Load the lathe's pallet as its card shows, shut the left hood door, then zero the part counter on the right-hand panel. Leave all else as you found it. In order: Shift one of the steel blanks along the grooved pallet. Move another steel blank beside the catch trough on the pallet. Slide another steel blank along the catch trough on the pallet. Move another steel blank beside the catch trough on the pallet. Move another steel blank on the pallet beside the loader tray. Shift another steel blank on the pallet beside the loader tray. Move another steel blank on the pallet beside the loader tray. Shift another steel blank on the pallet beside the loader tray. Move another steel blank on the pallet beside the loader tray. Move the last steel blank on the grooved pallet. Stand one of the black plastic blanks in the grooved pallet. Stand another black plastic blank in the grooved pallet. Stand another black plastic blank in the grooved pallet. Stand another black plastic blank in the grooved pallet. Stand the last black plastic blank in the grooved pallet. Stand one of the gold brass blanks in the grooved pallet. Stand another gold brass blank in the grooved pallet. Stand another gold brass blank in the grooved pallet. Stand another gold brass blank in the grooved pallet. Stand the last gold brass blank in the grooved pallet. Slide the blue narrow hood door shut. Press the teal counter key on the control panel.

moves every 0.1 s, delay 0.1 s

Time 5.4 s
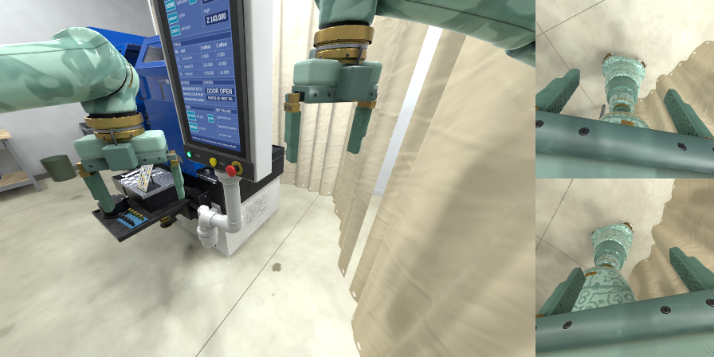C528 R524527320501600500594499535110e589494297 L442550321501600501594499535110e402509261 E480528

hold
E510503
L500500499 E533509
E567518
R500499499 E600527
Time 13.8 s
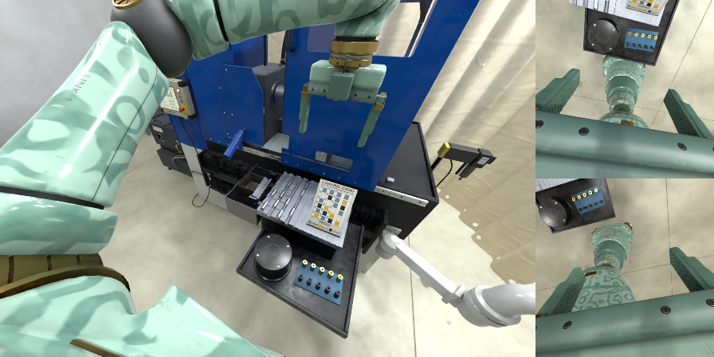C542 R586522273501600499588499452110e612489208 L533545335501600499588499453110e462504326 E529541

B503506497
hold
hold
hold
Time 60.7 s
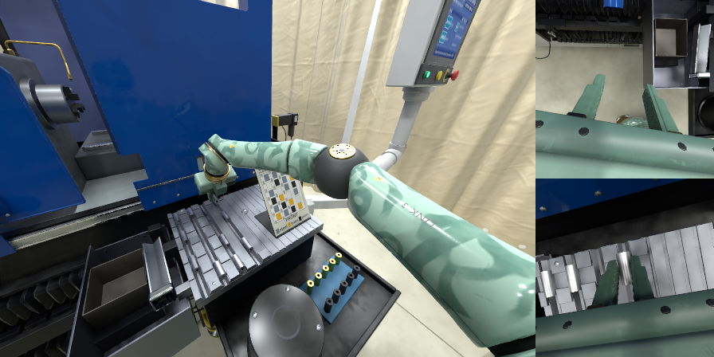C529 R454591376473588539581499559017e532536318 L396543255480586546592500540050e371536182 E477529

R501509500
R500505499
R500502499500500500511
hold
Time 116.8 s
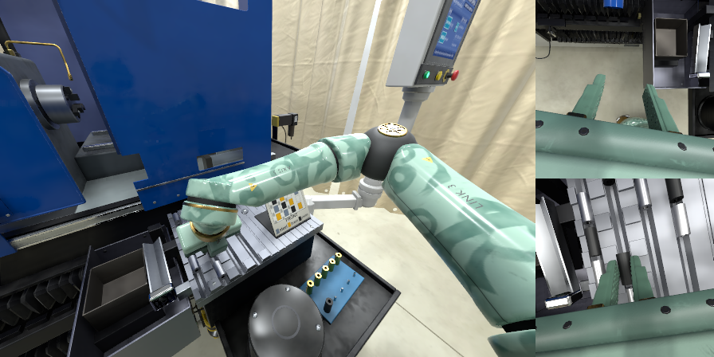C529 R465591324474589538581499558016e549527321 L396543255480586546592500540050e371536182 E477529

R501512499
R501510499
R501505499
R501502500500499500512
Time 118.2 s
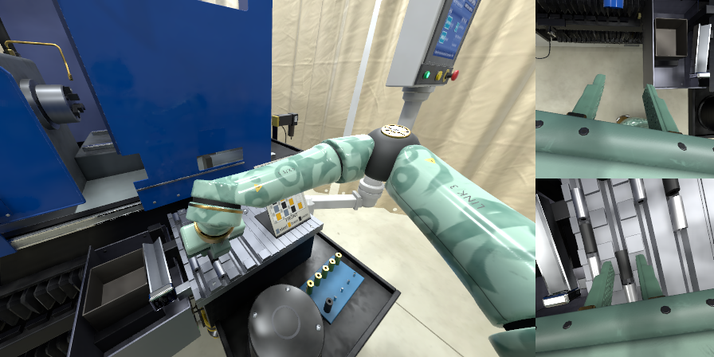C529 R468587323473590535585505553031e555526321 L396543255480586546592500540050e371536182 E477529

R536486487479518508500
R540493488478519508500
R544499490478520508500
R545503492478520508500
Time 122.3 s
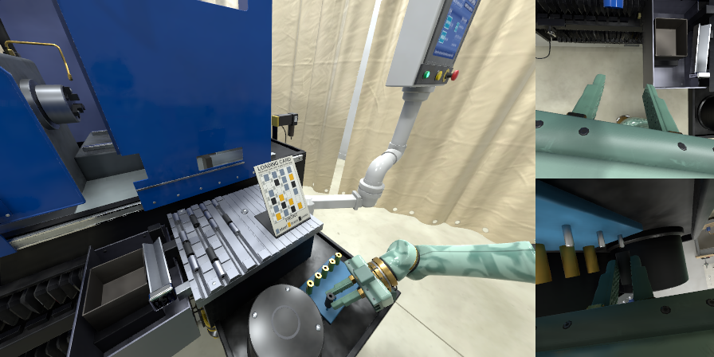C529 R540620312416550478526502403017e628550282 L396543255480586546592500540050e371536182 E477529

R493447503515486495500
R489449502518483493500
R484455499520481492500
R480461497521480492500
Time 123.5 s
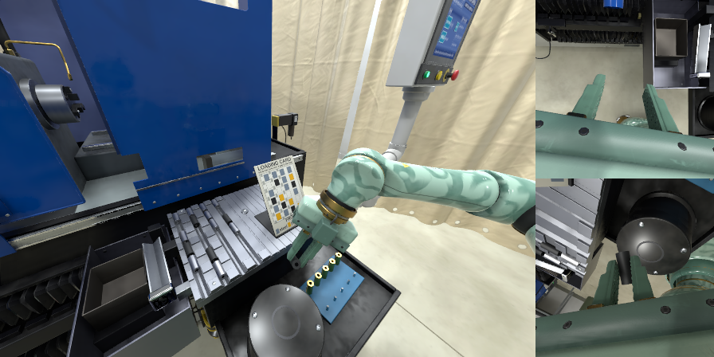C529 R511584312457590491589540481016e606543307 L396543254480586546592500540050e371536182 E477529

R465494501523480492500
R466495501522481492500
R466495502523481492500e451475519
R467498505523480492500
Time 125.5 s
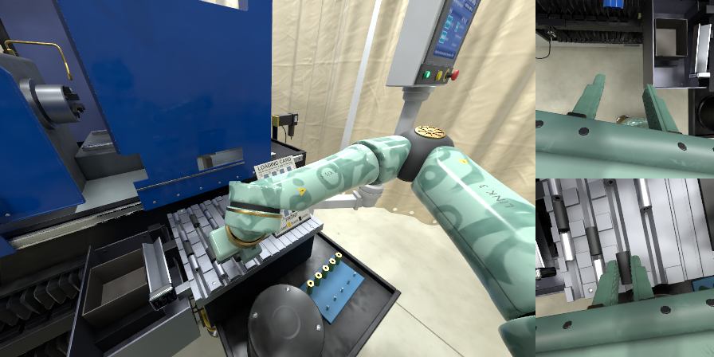C529 R481589320473588538581499558017e564528321 L396543254480586546592500540050e371536182 E477529

R501515499
R501510499
R501506500
R501503500500500500511
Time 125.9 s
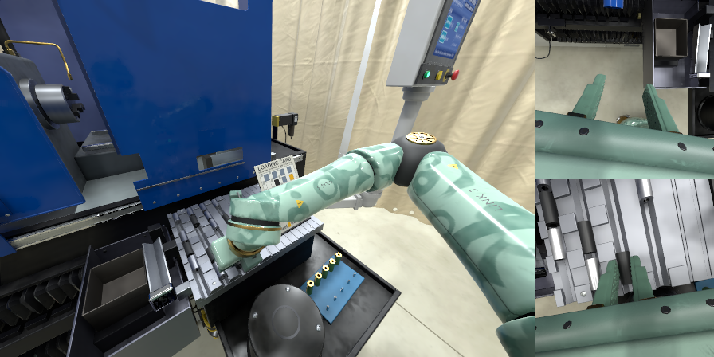C529 R481594320473589538581499559017e563531322 L396543254480586546592500540050e371536182 E477529

hold
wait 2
R500499500
R500496500
R501491499
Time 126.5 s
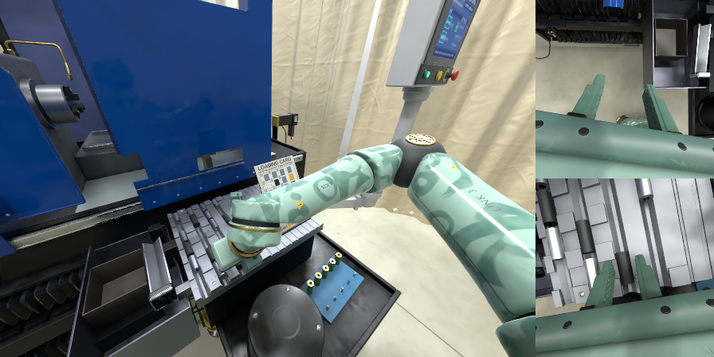C529 R481594320473589538581499558028e563531322 L396543254480587546592500540050e371536182 E477529

R504485496497503501500
R509480492493507503503
R516478488487512505500
R524480486483516507500
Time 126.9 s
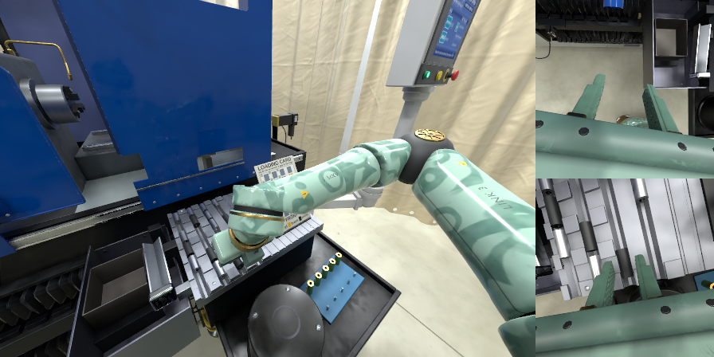C529 R484588318473590534585505553031e569529321 L396543254480586546592500540050e371536182 E477529

R533487491480518508500
R540493498478519508500
R546499507478520509500
R550502514478520509500
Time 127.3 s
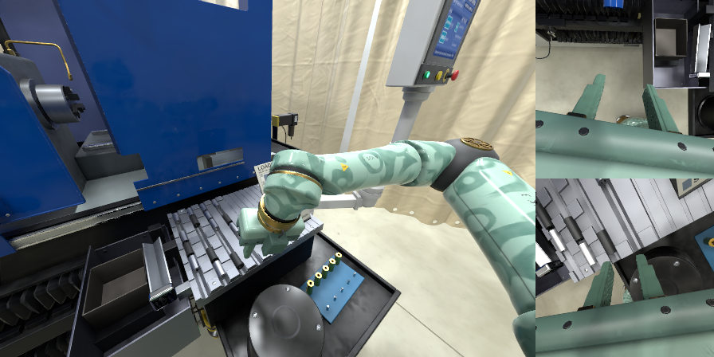C529 R498583316469594514593527524031e591535316 L396543254480586546592500540050e371536182 E477529

R551504517478520508500
R551504517478520508500
R551503517478520508500
R551502518479520509500
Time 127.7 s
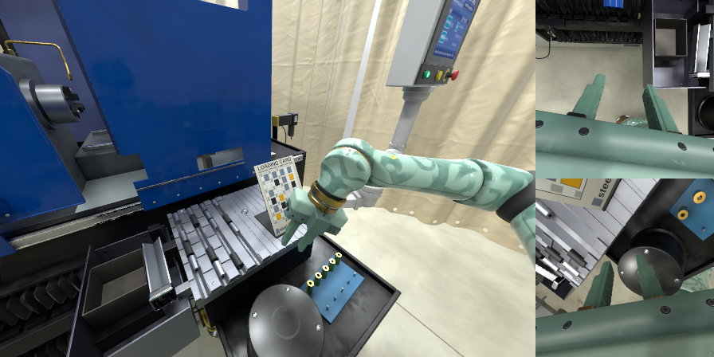C529 R519584323459591495590540485031e613543301 L396543254480586546592500539050e371536182 E477529

R550503519479520509500
R549505519478520508500
R544510520478519508500
R538518521479519508500
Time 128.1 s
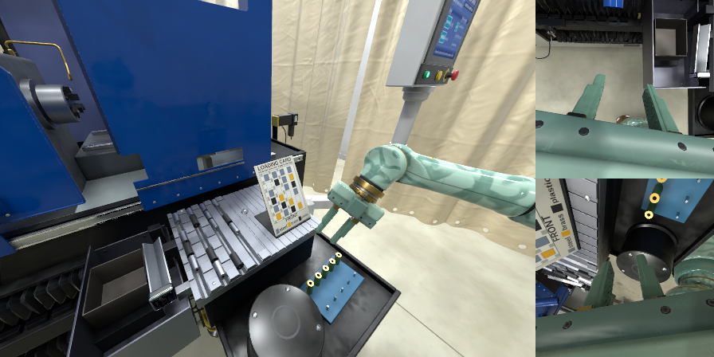C529 R540586331444581482575540447031e623545289 L396543254480586546592500540050e371536182 E477529

R531528523479520508500
R526536524478520508500
R522540523479520509500
R519542520479520509500
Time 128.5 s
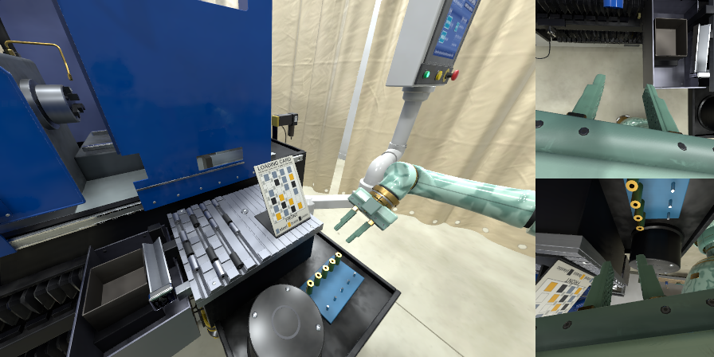C529 R553599341429566476551525417031e623549290 L396543254480586546592500540050e371536182 E477529

R513542514480519508500
R507542509482518507500
R503532504487513505500e492510508
R501521500491508503500
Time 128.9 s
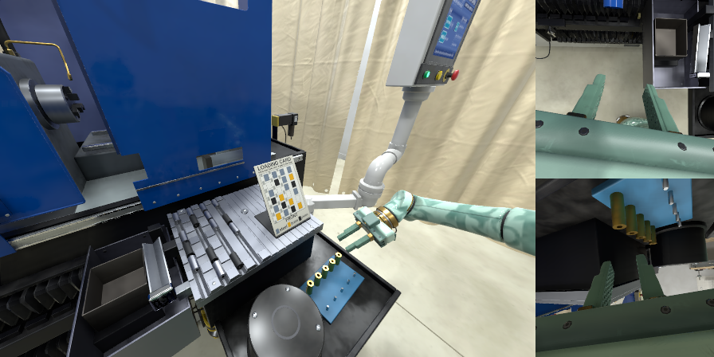C529 R558616346416551481524504403031e619555294 L396543254480586546592500540050e371536182 E477529

R499509499496504501500
R499504499
hold
hold
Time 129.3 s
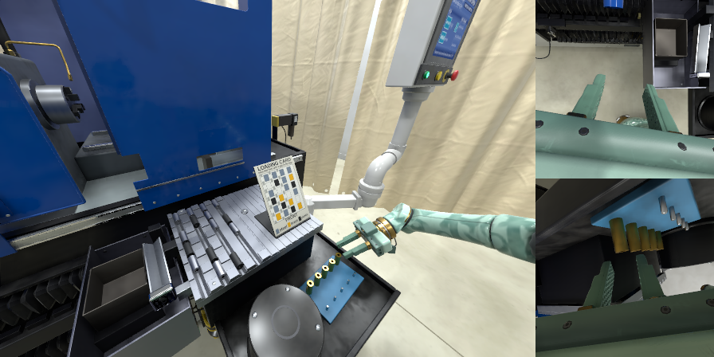C529 R558620346414549483519499402031e618556295 L396543255480586546592500540050e371536182 E477529

hold
hold
R500512499500500501500
R499524499500500502500
R499526499
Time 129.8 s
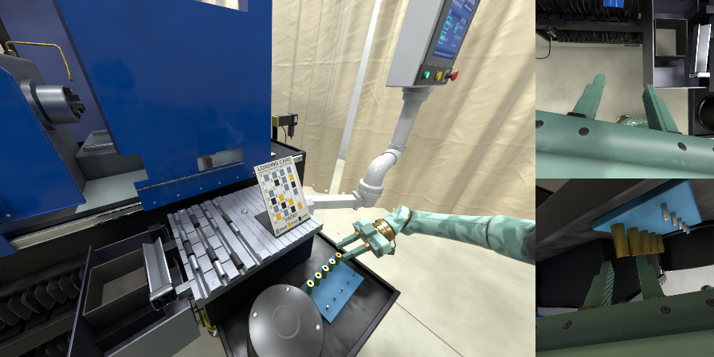C529 R558625346414547482520499402031e616559296 L396543255480586546592500540050e371536182 E477529

R500519500
R500510499
R500504499500501500469
R500501500
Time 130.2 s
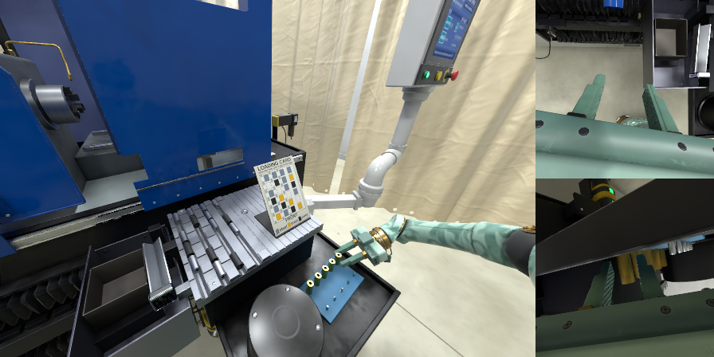C529 R558631346413547483519499402017e614561298 L396543255480586546592500540050e371536182 E477529

hold
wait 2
R500495500
R500489500501499499500
R500475499503498499500
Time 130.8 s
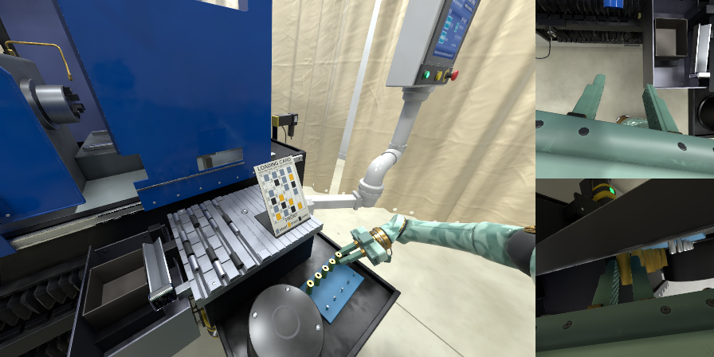C529 R558628346414548483520500402017e615560297 L396543255480587546592500540050e371536182 E477529

R500463499505496498500
R499451498509491497500
R497446496514486495500
R492448490518483493500
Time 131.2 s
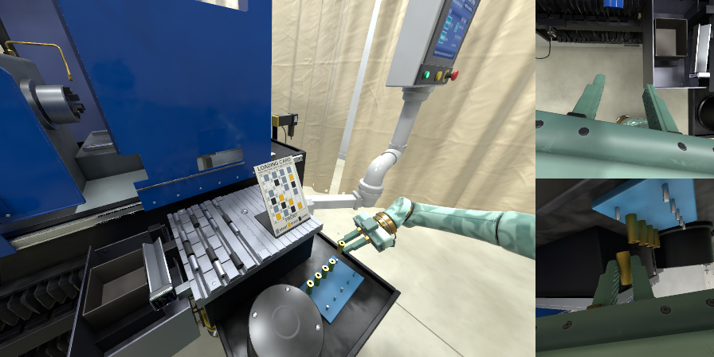C529 R557610346418554480531511406017e621552292 L396543255480586546592500540050e371536182 E477529

R486453483520481491500
R481459478521480491500
R477464477522479491500
R470469478521479492500
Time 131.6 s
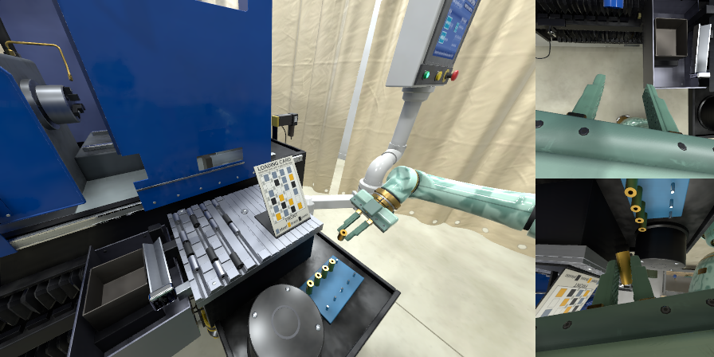C529 R550593338433571478558532425017e624547288 L396543255480587546592500540050e371536182 E477529

R463475481521480492500
R452483485521481492500e484494523
R443489489520482492500e473492534
R438492492520482492500
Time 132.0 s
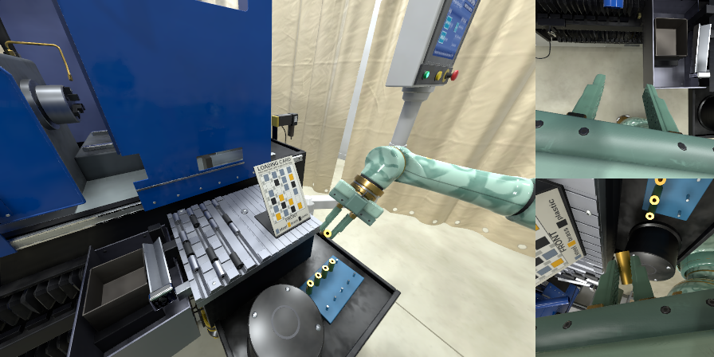C529 R530585331448584485580542457017e617544297 L396543255480587546592500540050e371536182 E477529

R438493493520482492500
R437493493520482493500
R436493494520482493500
R435493494520482492500
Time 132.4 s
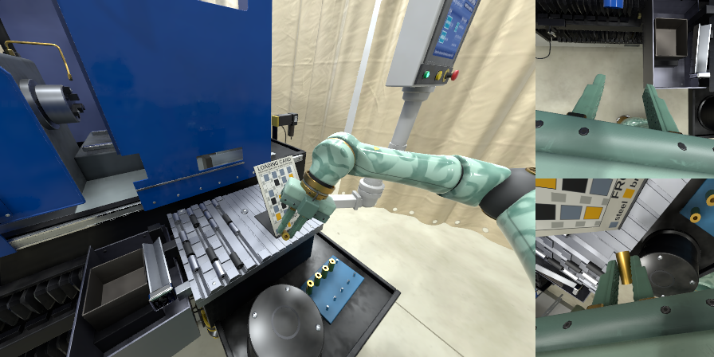C529 R504582329461592498592539493017e596539314 L396543255480587546592500540050e371536182 E477529

R436493495520482492500e431476525
R438494500520482493500
R442496509519482493500
R452501526518484494500
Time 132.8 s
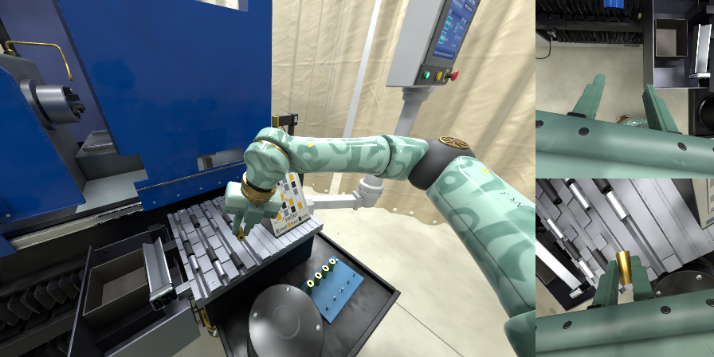C529 R478580329470594516593525527017e567530322 L396543255480586546592500540050e371536182 E477529

R459505543517485494500
R465508554516486494500
R470510559515487495500
R481512556513489496500
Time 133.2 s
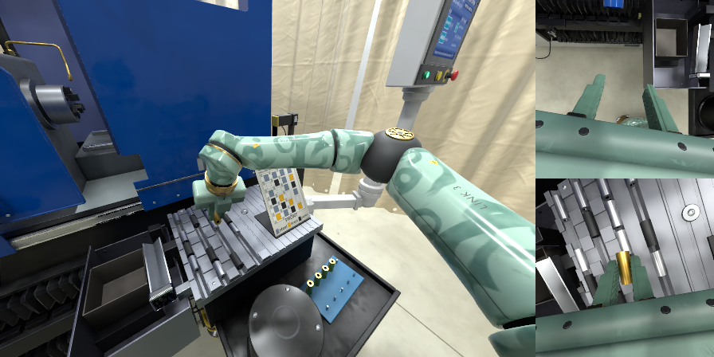C529 R461584352473591533585506553017e549529321 L396543255480586546592500540050e371536182 E477529

R491514551511492497500
R502512537507495498500
R508510523
R508505511
